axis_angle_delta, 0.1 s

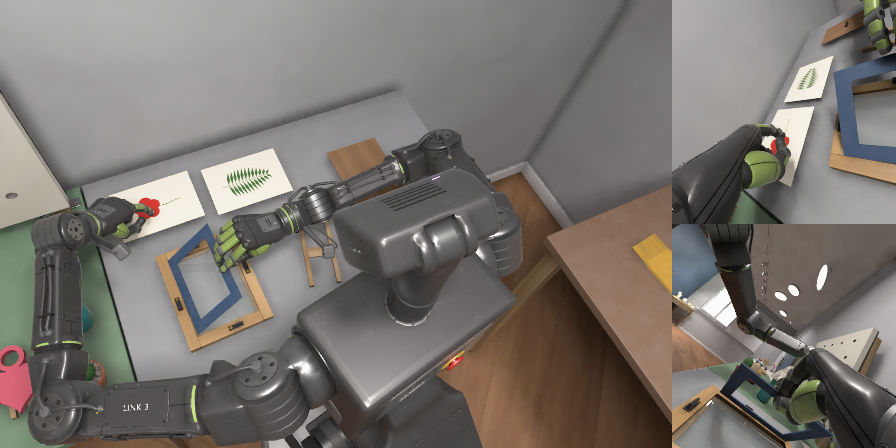R 345 139 905, 8 81 -58, 0 58 82, 0, tips 15 38 124, 21 50 125, 5 50 124, -12 48 121, -28 49 109. L 535 259 862, 3 -5 -100, -56 83 -6, 0, tips 33 -78 95, 29 -109 122, 5 -40 64, -10 -38 58, -22 -37 55. Base. Camera -121 298 1908, 36 -34 -87, -58 -81 8

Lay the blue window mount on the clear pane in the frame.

right position: 0.2 0.2 -0.1; thumb: 0.0 1.6 -0.6; index: -0.1 -0.8 -0.3; middle: -0.1 -0.2 -0.1; ring: 0.0 -0.2 -0.1; little: 0.0 0.0 0.0
left position: 0.0 0.0 0.0; rotation: 0.78 0.62 0.11 0.1; thumb: 0.0 0.0 0.0; index: 0.0 0.0 0.0; middle: 0.0 0.0 0.0; ring: 0.0 0.0 0.0; little: 0.0 0.0 0.0
base: 0.0 0.0 0.0
